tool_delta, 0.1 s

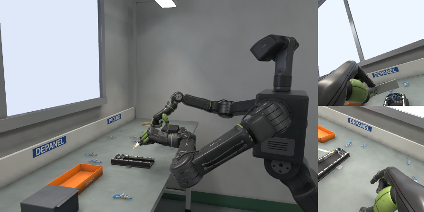R 7 336 1370, 2 92 -38, -99 7 12, 41, tips 15 9 125, 15 85 126, 6 44 75, -10 40 66, -21 39 60. L -82 330 1126, -79 55 28, 61 78 17, 0, tips 16 -40 124, 17 -50 125, 6 -45 62, -10 -43 56, -22 -42 51. Base. Camera 444, 0 14 99, 100 -1 0

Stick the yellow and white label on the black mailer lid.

R499500500500500500501t500500500i500500500m500500500r500500500l500500499 L501500500500500500500t504486495i500504498m500500500r500501500l501501500 B516442491
